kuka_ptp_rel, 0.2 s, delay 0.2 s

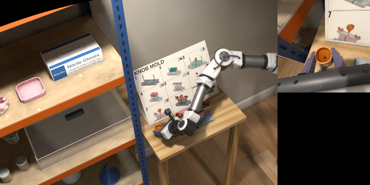R joints -12 104 -117 77 -117 85 114, 818 378 44, 71 -27 -65, -35 -94 0, 42. Torso joints 605. Base. Camera 405 1450 1611, 28 -61 -75, -94 -32 -9

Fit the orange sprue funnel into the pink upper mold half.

PTP_REL {A1 0.93, A2 2.60, A3 1.73, A4 1.34, A5 1.52, A6 1.06, A7 -1.65}
GRIP(37.8)
